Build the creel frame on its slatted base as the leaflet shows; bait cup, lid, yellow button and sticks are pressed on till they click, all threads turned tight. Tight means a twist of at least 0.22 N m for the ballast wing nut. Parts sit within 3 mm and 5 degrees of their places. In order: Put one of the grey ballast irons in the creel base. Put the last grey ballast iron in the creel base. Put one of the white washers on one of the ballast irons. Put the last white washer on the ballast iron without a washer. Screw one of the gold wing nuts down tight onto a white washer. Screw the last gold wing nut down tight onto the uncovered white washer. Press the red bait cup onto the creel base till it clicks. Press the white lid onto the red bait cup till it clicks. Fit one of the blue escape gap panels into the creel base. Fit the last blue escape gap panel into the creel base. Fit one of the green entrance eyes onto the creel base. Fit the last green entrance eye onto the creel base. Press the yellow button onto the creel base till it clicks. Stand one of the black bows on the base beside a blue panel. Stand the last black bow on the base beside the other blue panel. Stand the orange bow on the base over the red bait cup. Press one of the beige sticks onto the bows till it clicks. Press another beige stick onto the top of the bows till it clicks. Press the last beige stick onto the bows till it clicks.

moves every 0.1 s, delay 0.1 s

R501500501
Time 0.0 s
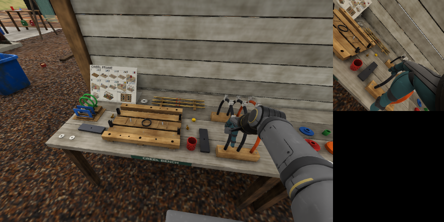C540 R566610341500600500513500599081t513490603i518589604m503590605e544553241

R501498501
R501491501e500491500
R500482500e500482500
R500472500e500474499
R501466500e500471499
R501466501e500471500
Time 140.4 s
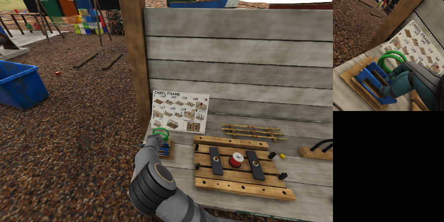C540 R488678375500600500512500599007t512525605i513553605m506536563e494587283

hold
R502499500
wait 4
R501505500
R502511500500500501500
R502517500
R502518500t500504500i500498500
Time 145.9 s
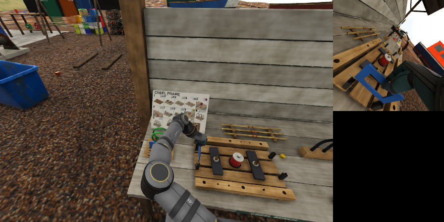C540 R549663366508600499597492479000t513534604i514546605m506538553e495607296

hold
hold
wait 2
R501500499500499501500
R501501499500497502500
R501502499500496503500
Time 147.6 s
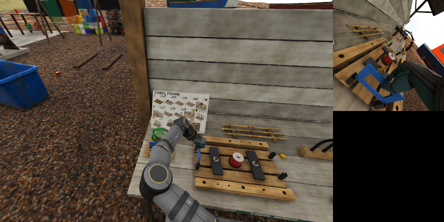C540 R549668366505600499599495484000t513534604i514546605m506538553e494609295

R501507500
R501507500
R501507500
R501508500
R501508500
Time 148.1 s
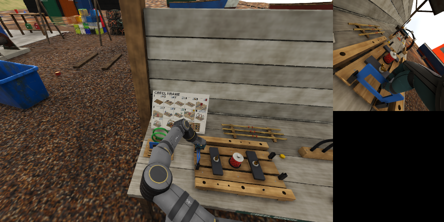C540 R549672366504600499599496484000t513534604i514546605m506538553e494611295

R501508500
R501507500
R501507500
R501507500
R501508500
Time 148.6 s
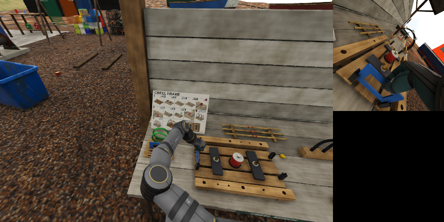C540 R549675366504600499599496484000t513534604i514546605m506538553e494612296

R501508500
R501508500
R501507500
R501507500
R501507500
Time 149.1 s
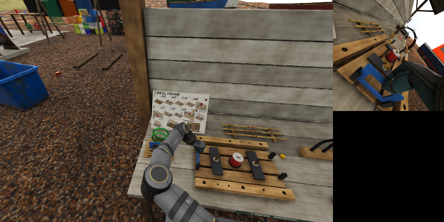C540 R549678366504600499599496484000t513534604i514546605m506538553e495613296

R501507500t501511496
R501506500
hold
R501499500
hold
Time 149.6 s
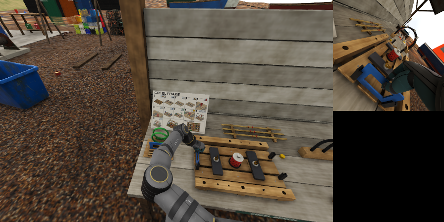C540 R549680366504600500599496484000t513534604i514546605m506538553e495614296

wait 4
Rt501508498i501493498
Rt500502499i500498499
Rt500499500i500501500
Rt500498500i500501500
Rt500498500i500502500
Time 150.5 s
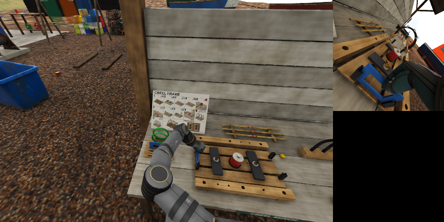C540 R549680366504600499599496484000t513533605i513548605m506538553e495614296

R501498500500499500500t500501500i500499500
R501487500t500497500i499503500
R499475500500498500500t500494500i499505500m500498503
R493471497500493499500m500499506
R485476493500487498500i500503500m500500505
R477486490500480498500i500501500m500500503
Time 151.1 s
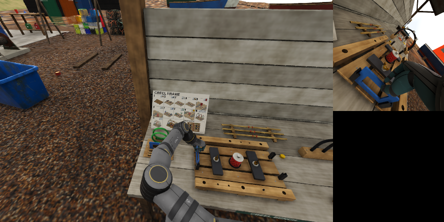C540 R548673366505600500599495488005t512527605i513553605m506536557e493610293

R473493488500476497500m500500502
R470497488500474497500
R470499487500473497500m500500502
R469500489500473497500e485493461
R470500490501473497500m499500502e487494461
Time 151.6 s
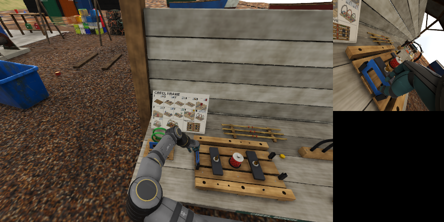C540 R537670361508600502598492520006t512526605i513553605m506536560e485605278

R469500494501474497500
R468500497501474497500m500500502
R467500502501474498500
R466500506501473498500
R466500510502473498500
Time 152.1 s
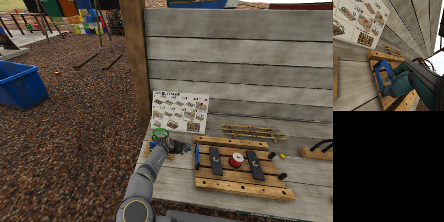C540 R525671360511599507584487553006t512526605i513553605m506536562e483603267

R465500514502473498500
R465500518502473498500
R464499522503473498500
R464499526503473499500
R463499529503473499500
